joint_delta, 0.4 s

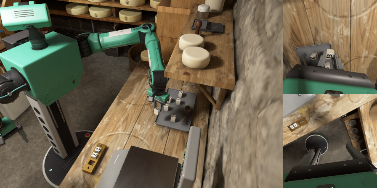R joints 5 108 16 127 -63 95 -140, 376 -406 293, 0 0 -100, 0 -100 0, 110. L joints 104 39 -108 94 -80 80 -41, 630 212 128, 0 0 -100, -100 6 0, 25. Torso joints 674. Base. Camera 985 -477 908, -42 63 -66, 83 55 0

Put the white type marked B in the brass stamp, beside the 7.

R501500500500501500500500 L496400518532507489678475 B500500500
